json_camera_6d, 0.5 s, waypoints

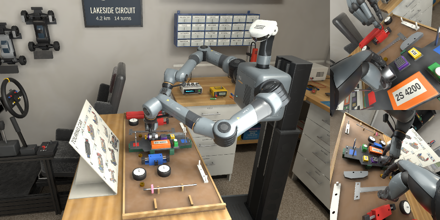R -1 9 1440, 0 91 41, -49 36 -79, 23, tips 17 19 124, 26 74 125, 6 44 75, -13 40 66. L -64 140 1308, -1 95 31, 15 31 -94, 34, tips 16 -22 123, 26 -72 124, 6 -72 124, -14 -42 56. Base. Camera 737, 1 -91 -41
{"right": {"position": [-0.001, 0.009, 1.440], "rotation": [0.870, 0.208, -0.447, -0.493, 0.358, -0.793], "gripper": 0.023, "thumb": [0.017, 0.019, 0.124], "index": [0.026, 0.074, 0.125], "middle": [0.006, 0.044, 0.075], "ring": [-0.013, 0.040, 0.066]}, "left": {"position": [-0.064, 0.140, 1.308], "rotation": [0.989, -0.034, 0.145, 0.149, 0.312, -0.939], "gripper": 0.034, "thumb": [0.016, -0.022, 0.123], "index": [0.026, -0.072, 0.124], "middle": [0.006, -0.072, 0.124], "ring": [-0.014, -0.042, 0.056]}, "base": [0.000, 0.000, 0.000]}

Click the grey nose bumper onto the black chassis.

{"right": {"position": [-0.002, 0.009, 1.440], "rotation": [0.870, 0.207, -0.447, -0.493, 0.358, -0.793], "gripper": 0.023, "thumb": [0.017, 0.020, 0.124], "index": [0.026, 0.074, 0.125], "middle": [0.006, 0.044, 0.075], "ring": [-0.013, 0.041, 0.066]}, "left": {"position": [-0.065, 0.141, 1.308], "rotation": [0.989, -0.034, 0.145, 0.148, 0.313, -0.938], "gripper": 0.042, "thumb": [0.017, -0.018, 0.123], "index": [0.026, -0.075, 0.125], "middle": [0.006, -0.075, 0.125], "ring": [-0.013, -0.041, 0.063]}, "base": [0.000, 0.000, 0.000]}
